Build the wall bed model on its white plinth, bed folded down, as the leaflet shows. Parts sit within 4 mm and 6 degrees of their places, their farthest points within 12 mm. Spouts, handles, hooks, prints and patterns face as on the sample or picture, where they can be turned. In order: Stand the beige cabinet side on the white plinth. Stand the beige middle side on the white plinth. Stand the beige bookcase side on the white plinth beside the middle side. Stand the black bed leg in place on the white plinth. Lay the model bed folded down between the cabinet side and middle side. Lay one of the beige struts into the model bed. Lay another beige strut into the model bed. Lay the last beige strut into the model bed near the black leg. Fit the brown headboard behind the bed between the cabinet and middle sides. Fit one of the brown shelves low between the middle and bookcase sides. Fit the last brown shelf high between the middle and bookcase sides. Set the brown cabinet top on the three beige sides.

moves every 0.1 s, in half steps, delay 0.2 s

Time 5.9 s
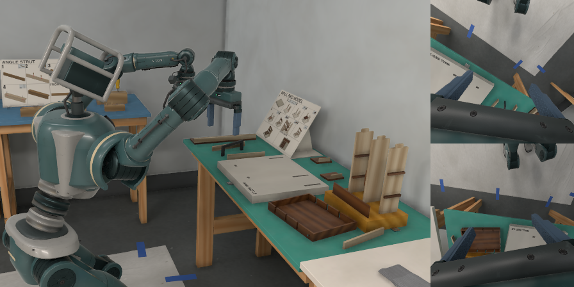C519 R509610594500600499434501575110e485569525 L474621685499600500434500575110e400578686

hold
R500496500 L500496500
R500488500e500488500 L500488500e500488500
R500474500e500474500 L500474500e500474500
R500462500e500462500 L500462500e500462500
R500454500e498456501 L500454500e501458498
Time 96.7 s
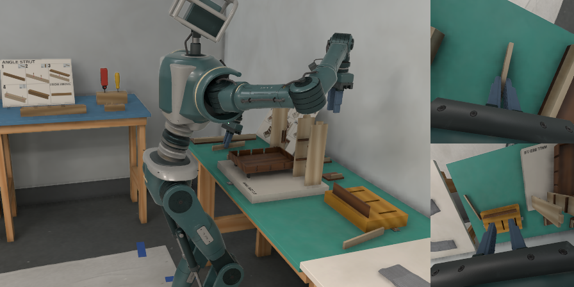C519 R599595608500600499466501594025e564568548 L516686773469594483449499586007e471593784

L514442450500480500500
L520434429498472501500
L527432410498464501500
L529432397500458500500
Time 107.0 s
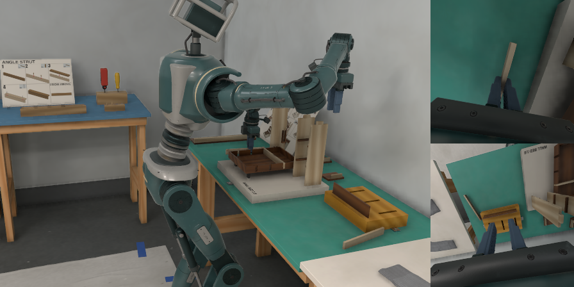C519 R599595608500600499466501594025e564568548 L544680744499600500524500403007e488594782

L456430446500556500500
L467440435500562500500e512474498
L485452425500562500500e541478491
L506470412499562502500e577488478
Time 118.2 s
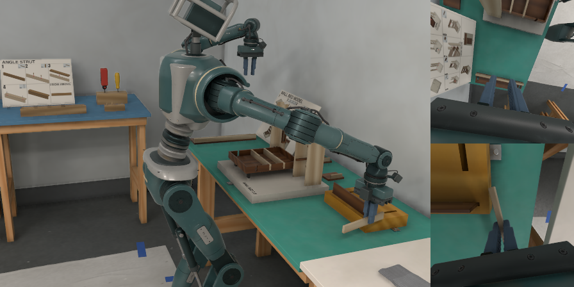C519 R626672569500600499556499417007e562590545 L541595762499600500406499466024e475567783

R446436563499484502500
R434456572498478501500
R423480582500472500500e493490492
R416494589501468502500e499492498
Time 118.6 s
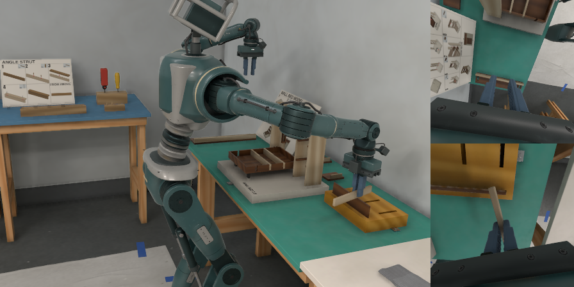C519 R617655581500600499563499422007e557585540 L541595762499600500406499466024e475567783

R412502590501466502500e509500508
R411504592501464502500e519500513
R411502592501464502500
R413500592501464502500
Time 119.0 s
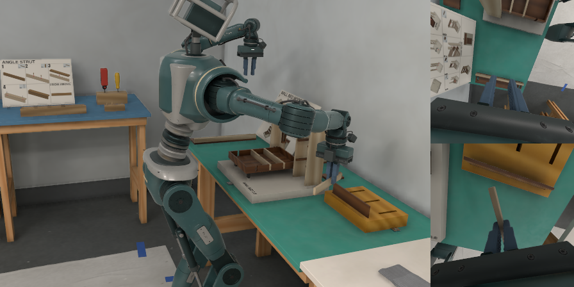C519 R599654600501600499579499439007e557584540 L541595762499600500406499466024e475567783

R413502592501464502500
R412502590500466500500
R411502590500466500500
R411502592501466502500e563502589
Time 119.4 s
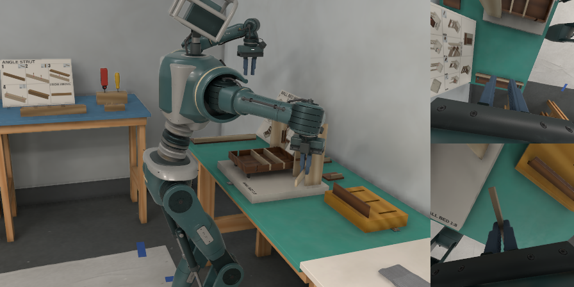C519 R581654619500600499592499462007e564584546 L541595762499600500406499466024e475567783

R411502592501464502500
R413500592500466500500
R413502592500466500500
R418502594502466501500
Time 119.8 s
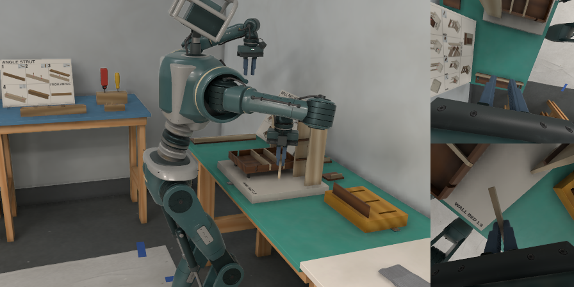C519 R562654639501600499599499487007e577585565 L541595762499600500406499466024e475567783

R426502598502466501500
R434502604501468502500e509506646
R449502612500472500500
R460504615502474499500
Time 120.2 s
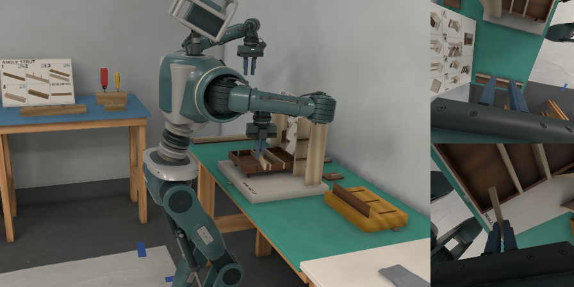C519 R545655659501600499599499511007e586589594 L541595762499600500406499466024e475567783

R470512606502476501500
R478518591502480501500
R485522567502488501500
R490526543500492500500
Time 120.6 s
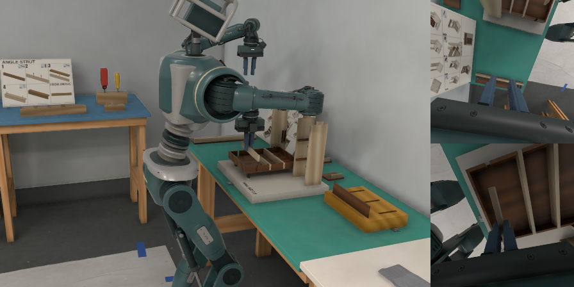C519 R537657682501600499596500530007e583591621 L541595762499600500406499466024e475567783

R498524520
R500518506
R502510499
hold
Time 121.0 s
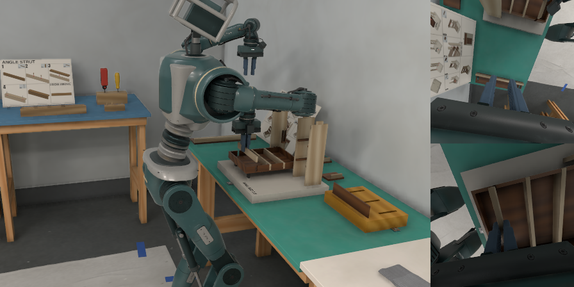C519 R536662690501600499594500534007e579594631 L541595762499600500406499466024e475567783

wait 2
R500500500
R500502500
R499504502
R499508502
R500510500
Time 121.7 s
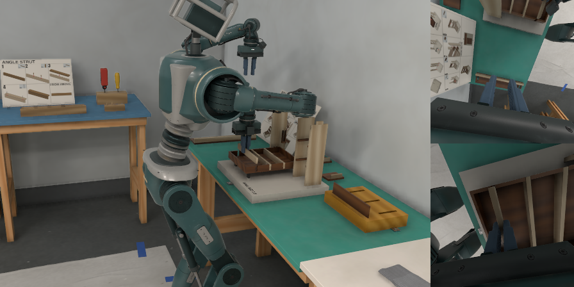C519 R536663690501600499594500534007e579595631 L541595762499600500406499466024e475567783

R500510500
R500510500
R500512500
R500512500
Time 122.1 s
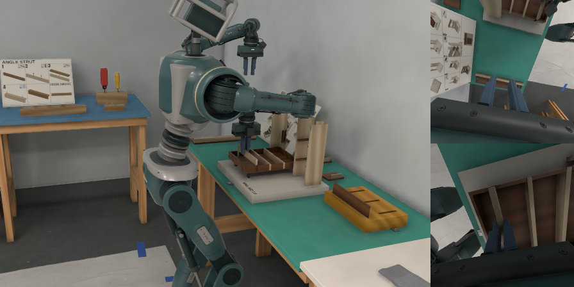C519 R536664690501600499594500534007e579596631 L541595762499600500406499466024e475567783

R500512500
R500510500
R500510500
R500510500
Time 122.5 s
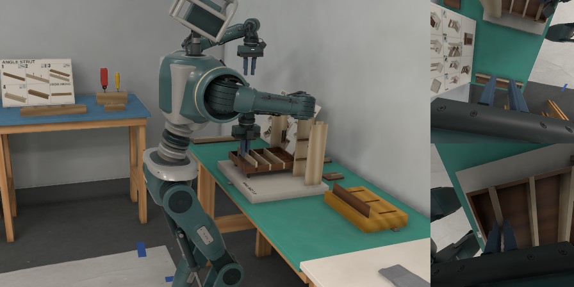C519 R536667690501600499594500534007e578597631 L541595762499600500406499466024e475567783

R500512500
R500512500
R500510500
R500508500
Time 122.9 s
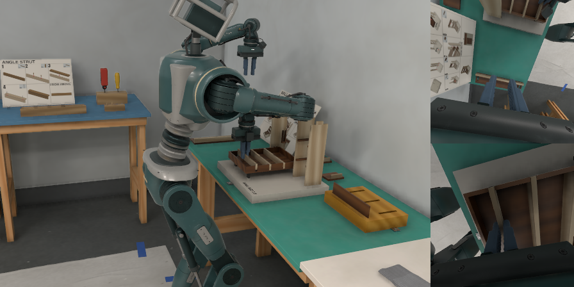C519 R536669690501600499594500535007e578598631 L541595762499600500406499466024e475567783

R500506500
R500504500
hold
hold
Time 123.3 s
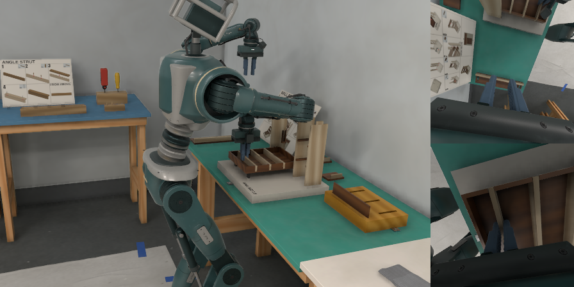C519 R535671690501600500594500535007e578599631 L541595762499600500406499466024e475567783

R500500500500500500500
hold
hold
hold
R500500500500500500517
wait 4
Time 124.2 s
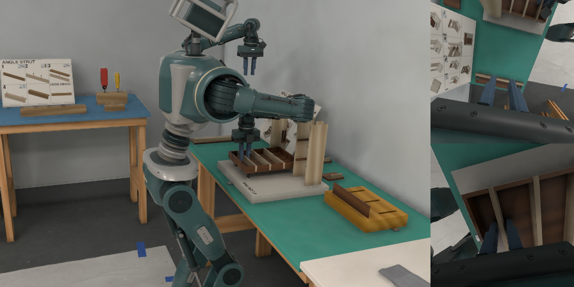C519 R535671690501600500594500535022e578599631 L541595762499600500406499466024e475567783

hold
R500494500
R501484498
R505470490
R509460476
R520450456
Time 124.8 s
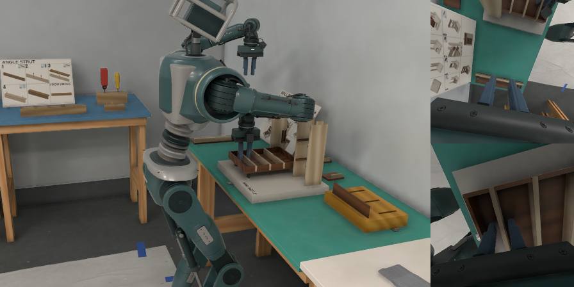C519 R536669690501600500594499535024e578598631 L541595762499600500406499466024e475567783

R529446437500500500509
R539448417
R545452402
R552458396
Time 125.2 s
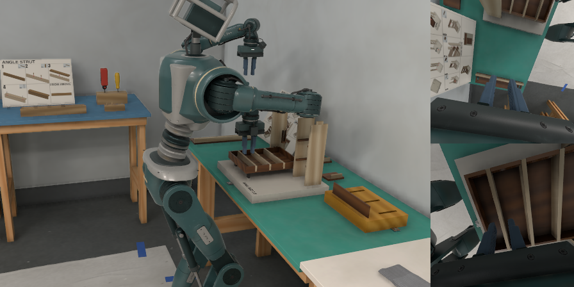C519 R539659682501600500594499534027e583592622 L541595762499600500406499466024e475567783

R556466397
R566480400
R573492404e478482367
R581506408e465490373
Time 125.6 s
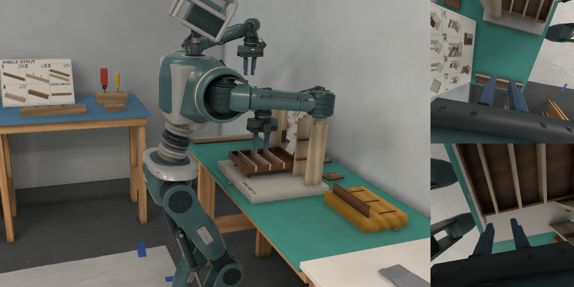C519 R550650660501600500594499534033e586585595 L541595762499600500406499466024e475567783

R586514411e458496383
R590518412e451500394
R590518412e449500409
R590518412
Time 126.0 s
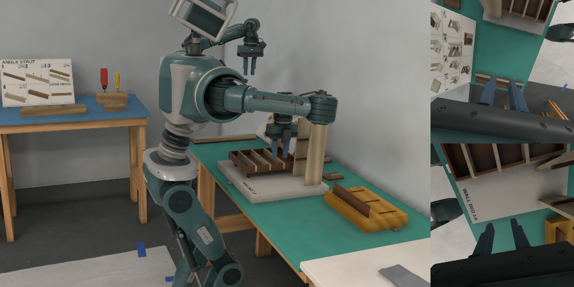C519 R569651638500600500594500534033e576583562 L541595762499600500406499466024e475567783

R591518414
R594516419
R597512426
R604506437
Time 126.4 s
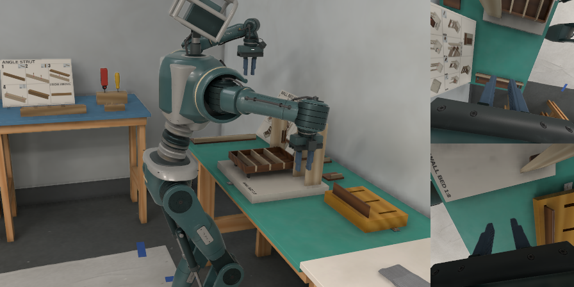C519 R585654622500600500594500534033e568584551 L541595762499600500406499466024e475567783

R609502446
R605502459
R595506469500500500500e525494528
R575510479e524500530
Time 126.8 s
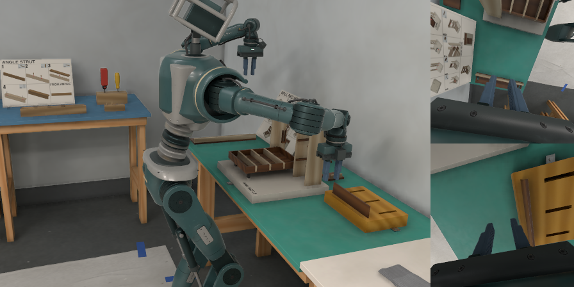C519 R607656607500600499594500534033e566584548 L541595762499600500406499466024e475567783

R554514485e520504525
R527518494
R512514498
R502508501
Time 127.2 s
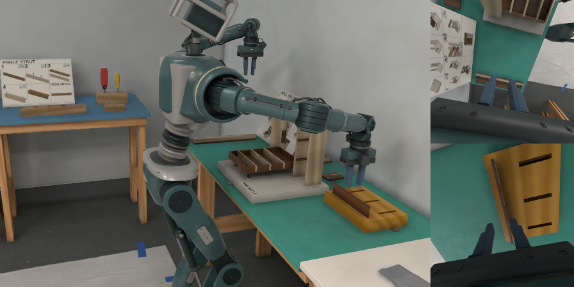C519 R623658602499600499594501534033e570584553 L541595762499600500406499466024e475567783

hold
hold
hold
R500508500
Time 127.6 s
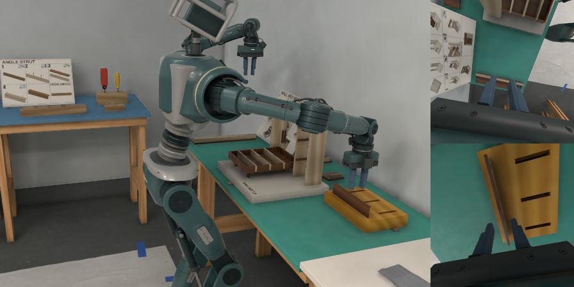C519 R625660602500600499594501534033e571585554 L541595762499600500406499466024e475567783

R500518500
R498530501
R500540500
R500546500
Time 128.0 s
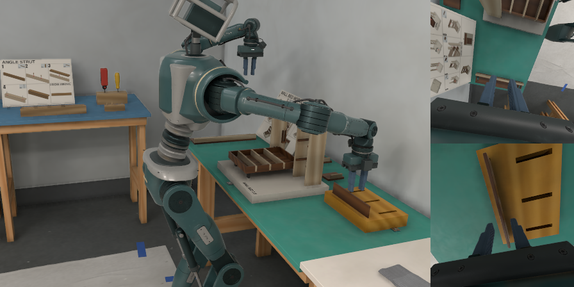C519 R625663602500600499594501534033e571586555 L541595762499600500406499466024e475567783

R500546500
R499536502
R500524500
hold
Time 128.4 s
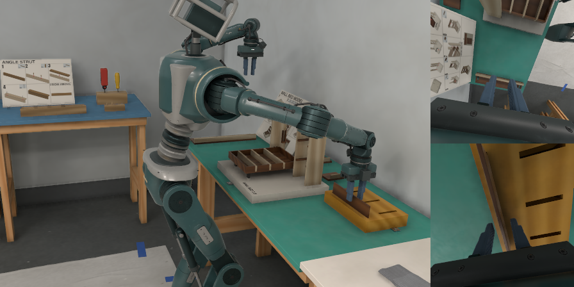C519 R625672602499600499594501534033e572589556 L541595762499600500406499466024e475567783

hold
hold
R500500500500500500467
hold
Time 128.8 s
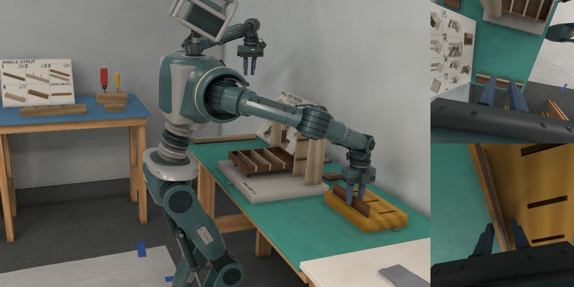C519 R625674602500600499594501534033e572590557 L541595762499600500406499466024e475567783

hold
hold
hold
hold
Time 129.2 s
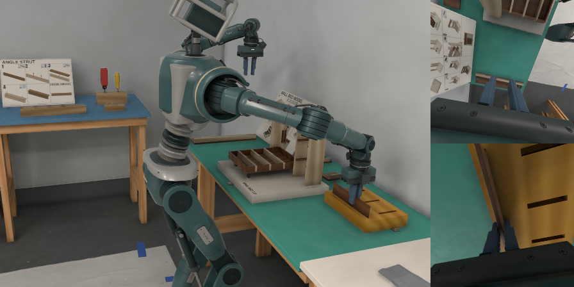C519 R625674602500600499594501534006e572590557 L541595762499600500406499466024e475567783

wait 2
R500490500
R500480500
R500464500
R500450500
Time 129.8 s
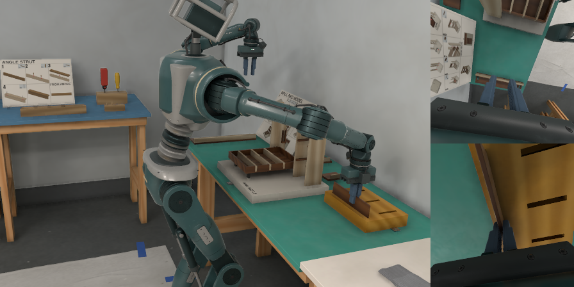C519 R625673602500600499594501534005e572590557 L541595762499600500406499466024e475567783

R502434506
R504424513
R510416526
R514410540
